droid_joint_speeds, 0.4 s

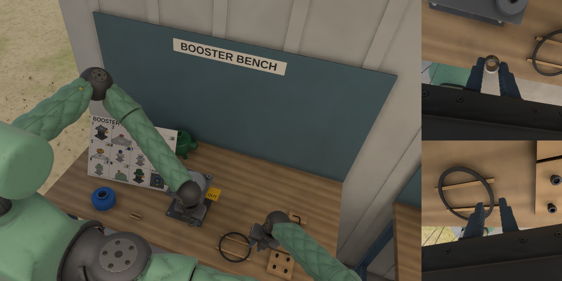R joints 85 85 -120 117 -94 51 -151, 515 -504 805, 0 26 -97, 0 -97 -26, 24. L joints 95 -4 -119 110 78 -63 117, 492 -242 869, 9 -1 -100, -1 -100 1, 25. Torso joints 751. Base. Camera -151 -510 1997, 68 22 -70, 34 -94 4

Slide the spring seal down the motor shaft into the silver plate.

[0.05, -0.01, -0.07, -0.01, 0.00, -0.02, 0.00, 0.78, 0.23, 0.18, 0.20, 0.08, 0.28, -0.11, -0.23, 1.00, 0.005, 0.000, 0.000, 0.000]
